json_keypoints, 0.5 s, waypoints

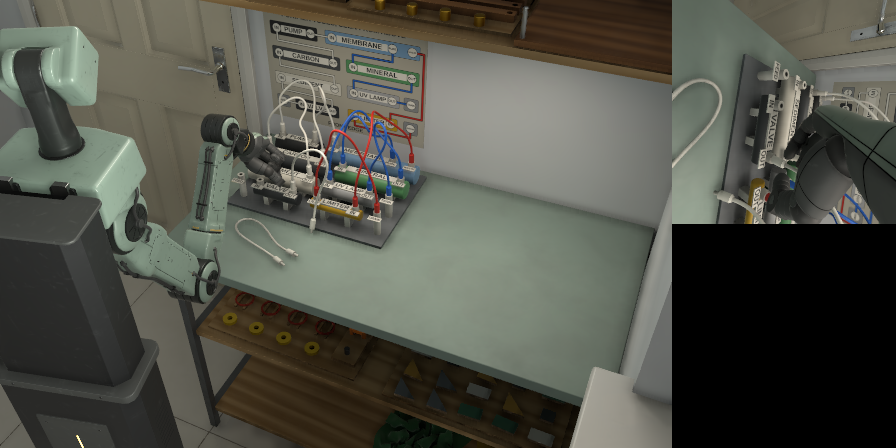R 639 -139 129, 6 -69 -72, 87 39 -30, 12, tips 22 34 129, 23 78 130, 8 52 89, -13 48 79. Base. Camera -783 -624 1249, 74 18 -65, 21 -98 -4
{"arm": {"points": [632.6, -55.8, 215.7, 625.5, -144.9, 134.0, 653.3, -132.5, 124.4], "thumb": [22.4, 34.2, 128.6], "index": [23.2, 78.5, 130.4], "middle": [8.3, 52.0, 89.4], "ring": [-13.3, 48.0, 79.3]}, "base": [0.0, 0.0, 0.000]}

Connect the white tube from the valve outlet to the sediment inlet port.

{"arm": {"points": [551.8, -109.1, 204.4, 596.9, -176.1, 114.2, 614.6, -150.0, 109.3], "thumb": [22.5, 34.3, 128.6], "index": [23.1, 78.3, 130.4], "middle": [8.3, 52.0, 89.7], "ring": [-13.3, 48.0, 79.4]}}
